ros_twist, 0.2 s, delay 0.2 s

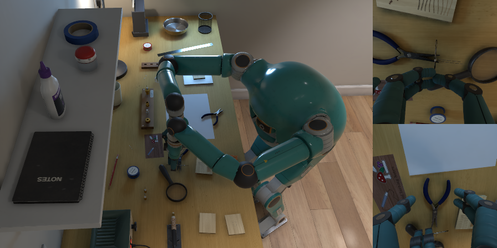R 479 -137 47, -7 4 -100, -87 48 8, 75, tips 0 -47 145, 12 46 147, -12 45 147. L 561 -53 31, 7 -4 -100, 48 88 -1, 0, tips 0 5 132, 12 -7 133, -12 -7 133. Base. Camera 1008 780 1294, -36 -58 -73, -86 51 1

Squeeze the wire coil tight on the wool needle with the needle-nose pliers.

right_twist: {linear: {x: 0.000, y: 0.000, z: 0.000}, angular: {x: 0.00, y: 0.00, z: 0.00}}
right_gripper: {position: 0.126}
right_thumb: {thumb_x: 0.000, thumb_y: -0.085, thumb_z: -0.011}
right_index: {index_x: 0.000, index_y: 0.070, index_z: -0.009}
right_middle: {middle_x: 0.000, middle_y: 0.070, middle_z: -0.009}
left_twist: {linear: {x: 0.000, y: 0.000, z: 0.000}, angular: {x: 0.00, y: 0.00, z: 0.00}}
left_gripper: {position: 0.000}
left_thumb: {thumb_x: 0.000, thumb_y: 0.000, thumb_z: 0.000}
left_index: {index_x: 0.000, index_y: 0.000, index_z: 0.000}
left_middle: {middle_x: 0.000, middle_y: 0.000, middle_z: 0.000}
cmd_vel: {linear: {x: 0.000, y: 0.000}, angular: {z: 0.00}}
